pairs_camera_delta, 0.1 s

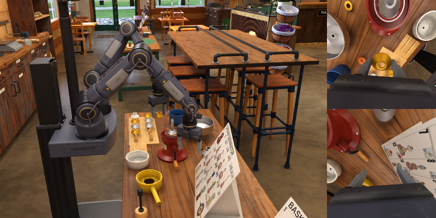R 123 194 1463, 2 93 37, 86 17 -48, 89. L -26 33 1755, 2 93 37, -85 20 -48, 57. Base. Camera 1602, -2 -93 -37

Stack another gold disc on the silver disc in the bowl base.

R: position x=+0 y=+0 z=+0 | L: position x=+27 y=-10 z=-61 rotation rx=-0.2 ry=+0.1 rz=-0.1 grip=-6 | base forward=+0 left=+0 turn_left=+0.0
